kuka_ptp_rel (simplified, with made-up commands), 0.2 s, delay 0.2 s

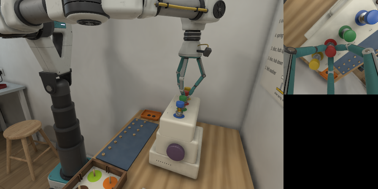R joints 96 19 -97 56 -83 89 30, 666 -62 282, 0 0 -100, -99 -12 0, 22, tips 0 -17 199, 15 9 199, -15 9 199. Torso joints 420. Base. Camera 615 -671 500, -20 91 -36, 98 22 1

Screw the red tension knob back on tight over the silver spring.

PTP_REL {A1 0.15, A2 0.00, A3 -0.36, A4 -0.01, A5 0.39, A6 -0.21, A7 23.47}
GRIP(6.8)
